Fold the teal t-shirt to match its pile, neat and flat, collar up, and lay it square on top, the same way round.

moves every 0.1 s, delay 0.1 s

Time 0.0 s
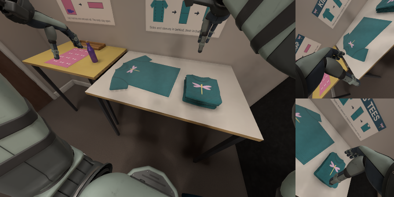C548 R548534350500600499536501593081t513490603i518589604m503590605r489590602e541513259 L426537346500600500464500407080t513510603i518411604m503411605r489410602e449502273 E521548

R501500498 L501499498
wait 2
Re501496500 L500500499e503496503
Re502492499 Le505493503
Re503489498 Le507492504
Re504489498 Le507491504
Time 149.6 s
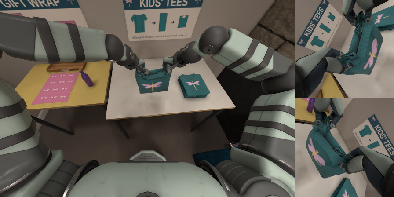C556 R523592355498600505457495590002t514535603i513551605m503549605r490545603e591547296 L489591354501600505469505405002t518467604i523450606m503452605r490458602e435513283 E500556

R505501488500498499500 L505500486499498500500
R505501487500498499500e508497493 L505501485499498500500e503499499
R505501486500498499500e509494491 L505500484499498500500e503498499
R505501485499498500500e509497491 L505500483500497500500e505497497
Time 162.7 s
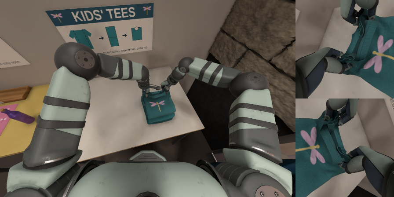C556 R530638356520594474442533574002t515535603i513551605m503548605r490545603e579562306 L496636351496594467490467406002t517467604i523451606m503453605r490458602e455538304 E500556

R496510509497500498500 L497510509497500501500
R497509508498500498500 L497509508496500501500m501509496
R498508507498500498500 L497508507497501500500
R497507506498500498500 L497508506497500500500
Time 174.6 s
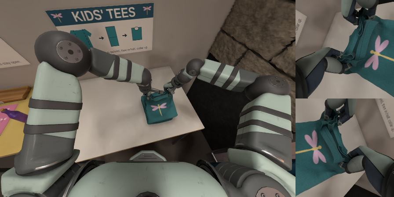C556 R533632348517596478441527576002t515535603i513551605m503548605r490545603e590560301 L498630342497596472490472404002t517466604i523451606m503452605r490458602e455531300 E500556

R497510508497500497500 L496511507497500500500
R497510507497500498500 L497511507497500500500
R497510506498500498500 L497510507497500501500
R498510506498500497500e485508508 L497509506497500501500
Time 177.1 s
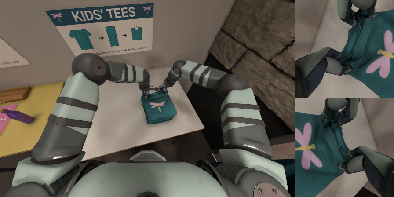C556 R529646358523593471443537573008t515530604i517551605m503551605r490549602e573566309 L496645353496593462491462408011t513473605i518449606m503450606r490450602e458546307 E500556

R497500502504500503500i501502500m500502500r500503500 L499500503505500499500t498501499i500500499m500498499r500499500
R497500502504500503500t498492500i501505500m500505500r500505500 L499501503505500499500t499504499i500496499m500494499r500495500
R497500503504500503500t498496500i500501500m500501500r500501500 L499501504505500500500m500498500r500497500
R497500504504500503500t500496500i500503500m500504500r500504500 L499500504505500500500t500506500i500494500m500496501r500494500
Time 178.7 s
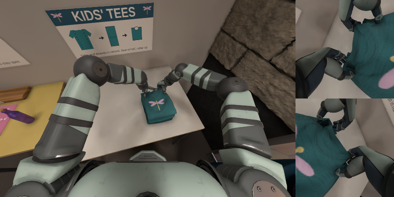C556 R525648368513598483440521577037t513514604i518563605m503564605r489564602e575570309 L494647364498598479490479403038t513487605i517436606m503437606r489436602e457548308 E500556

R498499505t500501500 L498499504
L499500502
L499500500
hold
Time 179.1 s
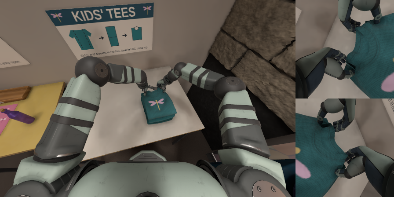C556 R525648370513598483440521577037t513514604i518563605m503564605r489564602e573570309 L494647365498598479490479403036t513485604i517436606m503437606r489436602e458549308 E500556

Rt500501500
hold
hold
hold
Rt500501501
L499499498
hold
Rt500501500 L499499499
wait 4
Rt500501499
hold
hold
hold
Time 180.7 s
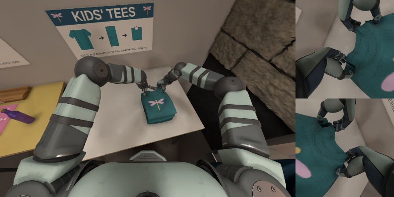C556 R525648370513598483440521577035t513516605i518563605m503564605r489564602e573570309 L493647365498598479490479403036t513485604i517436606m503437606r489436602e457549308 E500556

hold
Rt499500500
hold
hold
hold
Rt500499500
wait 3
Ri500501500m500501500r500501500 L499499499499500500500t500501500m500499499r500499500
R500499499499500499500t500498500i500502500m500502500r500502500 Li500499499m500498499r500498500
R499498499 L499498500499500500500t500502500i500498500
R499497500499500499500 L499498500498500500500m500498500
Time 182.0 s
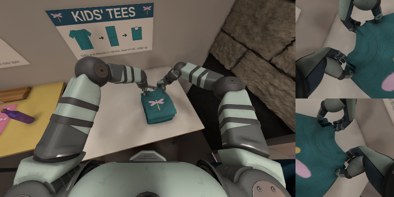C556 R525648370514598482440522577038t512514604i518565605m503565605r489565602e572570310 L493647365498598478490478403037t513486604i517436605m503436605r489435602e457549308 E500556

R499498500498500499500t500498500i500502500m500502500r500502500 L499498500498500500500t500502500i500498500m500498500r500498500
R499498500498500499500 L499498500498500500500
R500497501498500498500t500497500i500503500m500503500r500503500 L498497501498500501500t500503500i500497500m500497500r500497500
R500497501498500498500t500499500i500501500m500501500r500501500 L498497501497500501500t500502500i500498500m500498500r500499500
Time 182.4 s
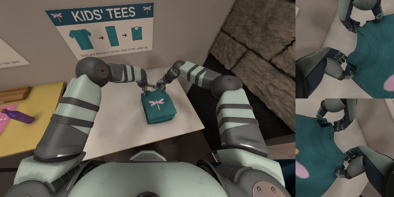C556 R525648371515597480440525576042t512512604i518566605m503567605r489567602e570569310 L493646366498597475490475404041t513488604i517434605m503434605r489433602e458550308 E500556

R499497502498500498500t501497500i500503500m500503500r500503500 L498497502497500500500t500504500i500496500m500496500r500496500
R499497503498500498500t501499500i500501500m500501500r500501500 L498497502498500500500t500501500i500499500m500499500r500499500
R499497504t500496500i500504500m500504500r500504500 L497496503499500500500t500504500i500497500m500497500r500496500
R500496505501500500500t500499500i500501500m500501500r500501500 L497496504t500501500i500499500m500499500r500499500
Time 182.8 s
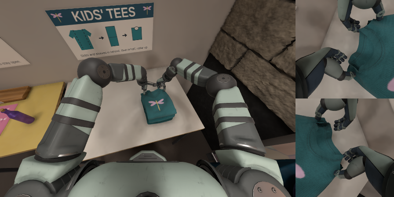C556 R525647372518596477441529575047t513510604i518569605m503569605r489569602e565568311 L493645367497596472490471405047t513491604i518431605m503431605r489430602e459551308 E500556

R500496506502500501500t500496500i500504500m500504500r500504500 L496496506501500500500t500504500i500496500m500496500r500496500
R500496508502500501500t500499500i500501500m500501500r500501500 L496497507t500501500i500499500m500499500r500499500
R500496508502500501500t500496500i499504500m500504500r500504500 L495496507502500500500t500504500i500496500m500496500r500496500
R500495507502500502500t500499500i499501500m500501500r500501500 L494495506502500499500t500501500i500499500m500499500r500499500
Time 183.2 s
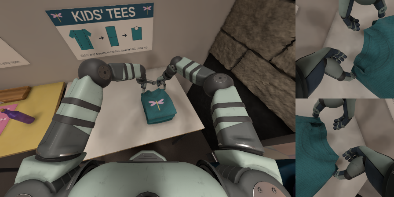C556 R525645376516596479441527576053t513507604i518572605m503572605r489572602e562568312 L491644370497596472490472405053t513493604i518428605m503428605r489427602e458551308 E500556

R502494504503501502500t500496500i500504500m500504500r500504500 L493493503503499499500t500504500i500496500m500496500r500496500
R504491501504502503500t500499500i500501500m500501500r500501500 L494491500505498500500t500501500i500499500m500499500r500499500
R506486499505504504500t500496500i500504500m500504500r500504500e519500496 L494487497506497500500t500505500i500496500m501496500r500496500
R508482498506505504500t500499500i500501500m500501500r500501500e524499495 L492483496507496499500t500502500i500499500m501499500r500499500
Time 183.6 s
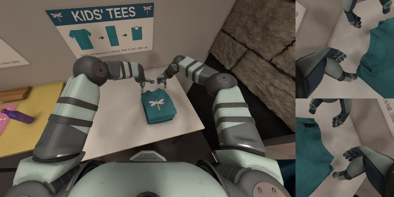C556 R526642378512598483441521578058t512504604i518575605m503575605r489575602e565568311 L489641372498597478492477403058t513496604i518425605m503425605r489424602e457549308 E500556

R509480498506505504500t500496500i500504500m500504500r500504500 L490480495508496499500t500504500i500496500m500496500r500496500e486484496
R509480498506505504500t500499500i500501500m500501500r500501500 L489479495507497500500t500501500i500499500m500499500r500499500
R510481498505506504500t500496500i500504500m500504500r500504500 L487481495506497500500t500504500i500496500m500496500r500496500
R511479499505506503500t500498500i500501500m500501500r500501500 L487480496505497500500t500502500i500499500m500498500r500498500
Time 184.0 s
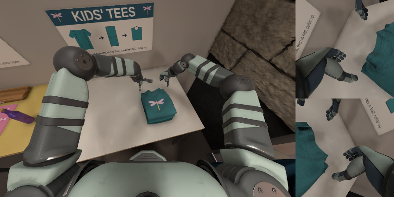C556 R530634379505600492447510584064t512501604i518578605m503578605r489578602e576567308 L485633371499599488497488401065t513500604i518422605m503422605r489421602e451541306 E500556

R512482496503507501500t500495500i500504500m500504500r500504500 L486483493504499500500t500504500i500496500m500496500r500496500
R513483493502507501500t500499500i500501500m500501500r500501500 L485484491t500501500i500499500m500498500r500499500
R514483490501507501500t500496500i500504500m500504500r500504500 L483484488502499499500t500503500i500497500m500496500r500497500
R515484488501507501500t500499500i500501500m500502500r500502500 L482484486m500498500
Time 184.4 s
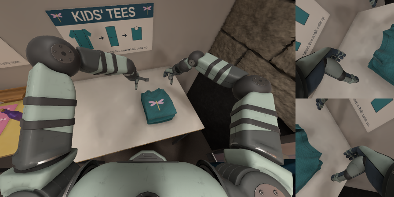C556 R536627377502600496456505589071t512497604i518581606m503581606r489581602e584564304 L479626368500600493498493400072t512503604i518418605m503418605r489418602e445534302 E500556

R516484486501507500500t500496500i500503500m500504500r500504500 L482485484501500500500t500503500i500497500m500497500r500496500
R517485484501506500500t500498500i500501500m500502500r500502500 L481486483501500501500i500499500m500499500r500498500
R518485483501506500500t500497500i500503500m500503500r500503500 L481487482502500500500t500502500i500498500m500497500r500497500
R518486483501506501500 L481487481m500498500r500499500
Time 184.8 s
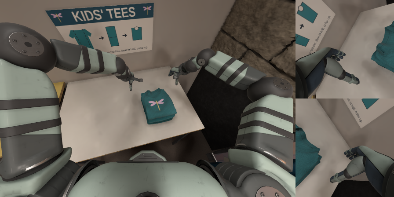C556 R543621372501600497465503593078t512494604i518585605m503585606r489585602e592561299 L471620362500600496499496400078t512506604i518415605m503415605r489415602e438526297 E500556

R517487482501506501500t500498500i500502500m500503500r500502500 L481488481501499500500t500502499i500498499m500497500r500498500
R517488482501505500500 L481489481501499500500m500499500
R517489482501505500500t500499500i500501500r501502500 L482490481501500500500t500502499i500498499m500498500r500498500
R516490483500505500500t501498499i500502499m500502499r501502500 L483490482501500500500t500501500i500497499m500499500r501499500
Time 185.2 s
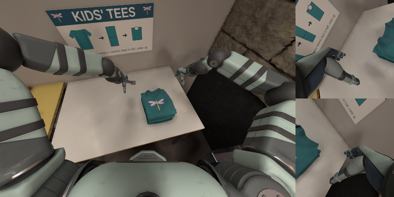C556 R550615365500600499473501596081t512491604i518586605m503588606r489587602e600559292 L463615354500600498500498400080t512508604i518416606m503413605r489413602e430521290 E500556

R515490484500504500500i500503499 L484491483t500502500i500495499m500498500r501498500
R513491485501504500500r500501500 L485492484501499500500t500499500i500497499m500501500r500501500e483496488
R512492486501503500500t500499500 L486493486t500501500i500497499m500499500r500499500
R510493488500503500500 L488494488m500499500
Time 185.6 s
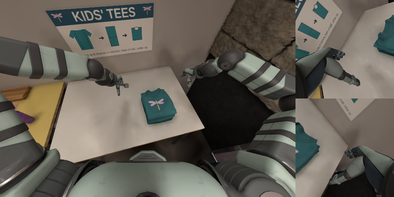C556 R557612358500600500479500598081t513490603i518589604m503589605r490590602e606557286 L457611348500600500500500400080t512509604i518413605m503412605r490412602e422517284 E500556

R506496493 L493497492
hold
R500500499
hold
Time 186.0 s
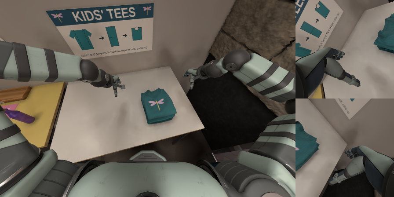C556 R559610356500600500481500598081t513489603i518589604m503589605r490590602e609557283 L454610346500600500500500400080t512511603i518411604m503411605r490410602e419516281 E500556

Lt501499500i500501500m500501500r500501500
L503500498501500500500
L508500498t500497501i500501500m500502500r500502500
L511501499502500500500t500498501i500502501m500503500r500502500
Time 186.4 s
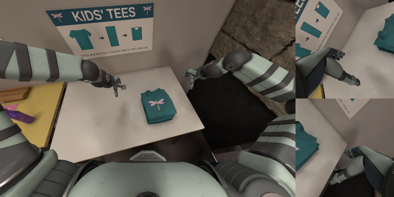C556 R559610356500600500481500598081t513490603i518589604m503589605r490590602e609557283 L455610345500600500500500400080t513509603i518412604m503412605r490411602e419516281 E500556

L512501500t500496501i500504501m500502500
L513502499502500500500r500504500
R499499499 L515503499502500500500t500493502i500504501m500501501r500506500
L516504499502500500500t500499500i500501500m500502500r500501500
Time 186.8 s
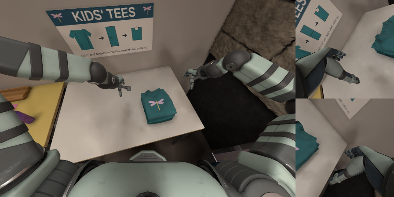C556 R559610356500600500481500598081t513490603i518589604m503589605r490590602e609557283 L461611346500600503501503400077t513505605i518416606m503414605r490415602e424516283 E500556

L517504499502500500500t500496500i500504500m500505500r500502500
L517505499503500500500t500498499r500504500
L517506500503500500500t500496500i500503500m500505500
L517507500503500500500t500497500i500503500m500505500r500505500
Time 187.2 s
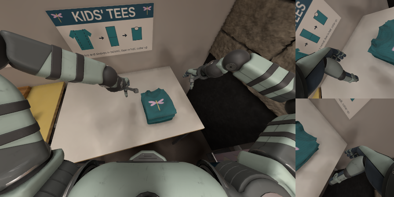C556 R559610356500600500481500598081t513490603i518589604m503589605r490590602e609557283 L468614346500600506500506400069t513501605i518421606m503418605r490419602e432516287 E500556

L518507500503500500500t500495500i500505500m500506500r500505500
L518508500503500500500t500492500i500508500m500505500r500505500
L518509500503500500500t500496500i500504500m500506500r500506500
L517510500503500500500t500495500i500505500m500505500r500505500
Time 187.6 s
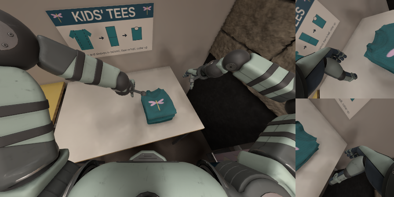C556 R559610356500600500481500598081t513490603i518589604m503589605r490590602e608557283 L477617347499599510501510401056t513494605i518427606m503425605r490425602e441518290 E500556

L516510501503500500500t500496500i500504500m500506500r500506500
L515511501503499500500t500493500i500507500m500507500r500505500
L515510501503499499500t500491500i500509500m500506500r500506500
L515511500503500499500t500490500m500507500r500505500
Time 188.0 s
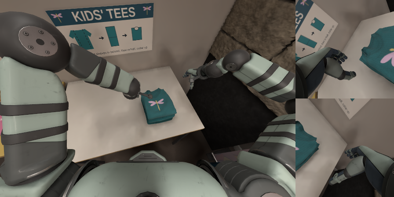C556 R559610356500600500481500598081t513490603i518589604m503589605r490590602e608557283 L484622347499599514501514401043t513489605i518433606m504433605r490432602e450522294 E500556

L514511501503500500500t500491500i500505500m500506500r500506500
L513512501503500500500t500496500i500506500m500505500r500505500
L512512501503500500500t500495500i500507500m500505500r500505500
L511511501503500500500t500495500i500507500m500505500r500505500
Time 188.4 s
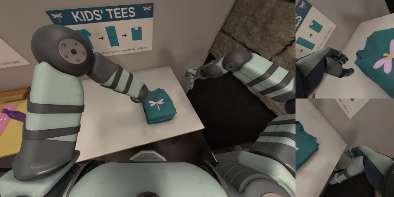C556 R559610356500600500481500598081t513490603i518589604m503589605r490590602e608557283 L490627348500598519501519402027t513480605i518441606m504440605r490439602e458527296 E500556

L510512501503500500500t500495500i500506500m500505500r500505500
L509513502t499495500m500505500r500505500e506519511
L508513502502500500500t499495500i500504500m500505500r500505500e500522514
L506513502502500500500t500497499i500503499m500503500r500505500e502520511
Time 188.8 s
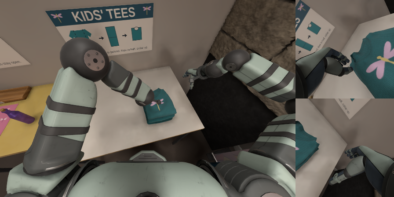C556 R559610356500600500481500598081t513490603i518589604m503589605r490590602e608557283 L495633350499598522502522402014t513474605i518448606m504446605r490445602e464533299 E500556

L506512501502500500500t501493498i500506498m500502499r500505500e503519509
L506511501502500500500t500498500i500501500m500502500r500501500e502517508
L505510501502500500500r500503500e501517508
L504509501502500500500t500497499i500502500m500502500e500516507
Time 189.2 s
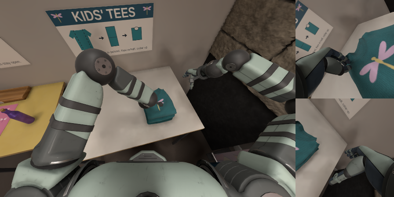C556 R559611356500600500481500598081t513490603i518589604m503589605r490590602e608557283 L498638351499597524502524403005t513469604i518453605m504449605r490450602e465541303 E500556

L502508500t500499500i500501500r500501500e499514506
Lm500502500r500501500
L500501499m500502500
Lt500501500
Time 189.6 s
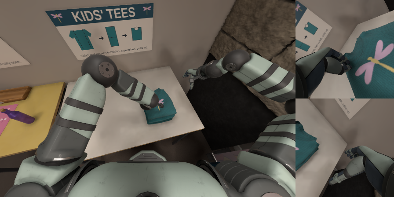C556 R559611356500600500481500598081t513490603i518589604m503589605r490590602e608557283 L499641351499597526502526403004t513469604i518453605m504451605r490451602e465546305 E500556

hold
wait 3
L499500500498500499500
L498502500496500499500
L498503501494500500500
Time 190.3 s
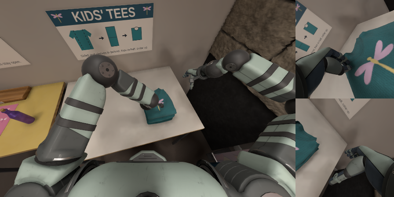C556 R559611356500600500481500598081t513490603i518589604m503589605r490590602e608557283 L499641351499597524502524403004t513469604i518453605m504452605r490452602e464546306 E500556

L498503502492500500500
L498502502492500500500
L498501503493500500500
L499500503
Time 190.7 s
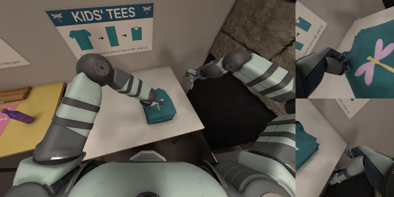C556 R559611356500600500481500598081t513490603i518589604m503589605r490590602e608557283 L499643352499599514502514401004t513469604i518453605m504452605r490452602e461546306 E500556

L499500504498500499500
L498500505
L497499506
L497499506499500500500
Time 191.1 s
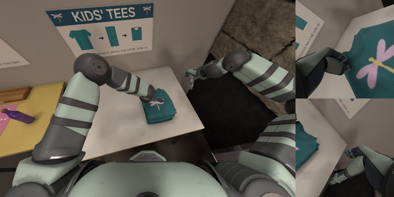C556 R559611356500600500481500598081t513490603i518589604m503589605r490590602e608557283 L499643354500600510502510400004t513469604i518453605m504452605r490452602e459546307 E500556

L497500506
L498500506
L498499506
L498499505
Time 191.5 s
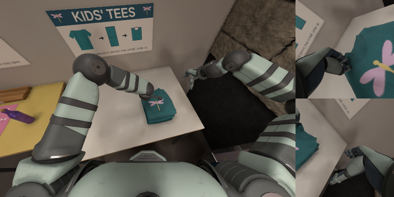C556 R559611356500600500481500598081t513490603i518589604m503589605r490590602e608557283 L498643357500600509502509400004t513469604i518453605m504452605r490452602e458547307 E500556

L498499505
L498500505
L498499504
L498499504
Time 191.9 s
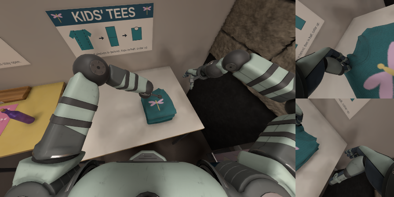C556 R559611356500600500481500598081t513490603i518589604m503589605r490590602e608557283 L497643360500600509502509400004t513469604i518453605m504452605r490452602e458547307 E500556

L498499503
L498500502
L499499502
L499499501
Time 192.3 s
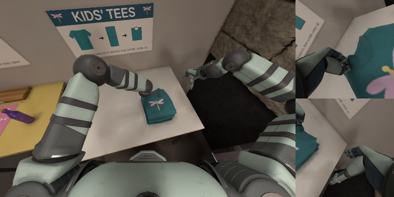C556 R559611356500600500481500598081t513490603i518589604m503589605r490590602e608557283 L497643362500600509502509400004t513469604i518453605m504452605r490452602e457548308 E500556

hold
hold
L498499500
L498499502
L498499504499500500500
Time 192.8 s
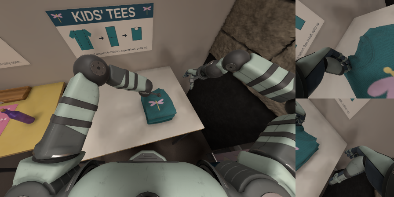C556 R559611356500600500481500598081t513490603i518589604m503589605r490590602e608557283 L497643363500600509502509400004t513469604i518453605m504452605r490452602e457548308 E500556

L497499504
L497499505499500500500
L497499505
L497499505499500500500
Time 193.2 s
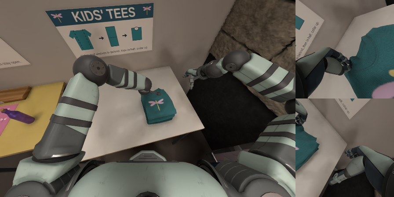C556 R559611356500600500481500598081t513490603i518589604m503589605r490590602e608557283 L496643365500600507502507400004t513469604i518453605m504452605r490452602e457548308 E500556

L497499505
L497499504499500500500
L498500502
hold
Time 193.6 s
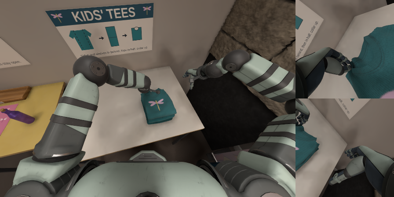C556 R559611356500600500481500598081t513490603i518589604m503589605r490590602e608557283 L495643367499600506502506400004t513469604i518453605m504452605r490452602e456549308 E500556

L499499499
hold
L499499499
hold
L499500500
L498500501
